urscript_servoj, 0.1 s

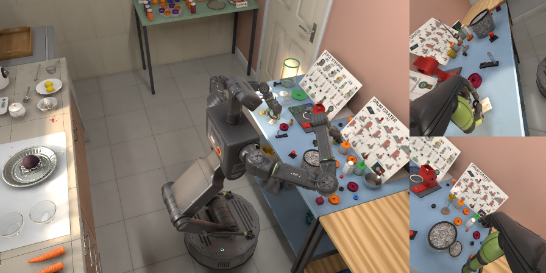R joints 97 53 -66 120 -106 98 -118, 450 -197 301, 0 0 -100, 100 0 0, 96, tips 15 -12 123, 21 106 124, 4 106 125, -13 107 122, -28 104 102. L joints 46 65 -54 98 94 -57 -40, 463 284 30, 0 0 -100, -50 87 1, 3, tips 18 -33 106, 18 -57 108, 6 -44 68, -10 -41 61, -22 -40 56. Torso joints 344. Base. Camera -559 -1071 1569, 26 64 -72, 93 -37 0
servoj([1.6938, 0.9198, -1.1474, 2.0882, -1.8420, 1.7163, -2.0593]) # right
rq_move(0) # right
set_thumb([0.015, -0.012, 0.123]) # right
set_index([0.021, 0.106, 0.124]) # right
set_middle([0.004, 0.106, 0.125]) # right
set_ring([-0.013, 0.107, 0.122]) # right
set_little([-0.028, 0.104, 0.102]) # right
servoj([0.7960, 1.1294, -0.9354, 1.7064, 1.6487, -1.0012, -0.6921]) # left
rq_move(248) # left
set_thumb([0.018, -0.033, 0.106]) # left
set_index([0.018, -0.057, 0.108]) # left
set_middle([0.006, -0.044, 0.068]) # left
set_ring([-0.010, -0.041, 0.061]) # left
set_little([-0.022, -0.040, 0.056]) # left
set_torso([0.344])
set_base([0.000, 0.000, 0.0000])

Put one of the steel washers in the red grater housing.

servoj([0.8296, 1.1460, -0.9309, 1.7712, 1.5581, -0.9877, -0.4697]) # left
rq_move(253) # left
set_thumb([0.017, -0.034, 0.105]) # left
set_index([0.018, -0.054, 0.107]) # left
set_middle([0.006, -0.043, 0.069]) # left
set_little([-0.021, -0.040, 0.055]) # left
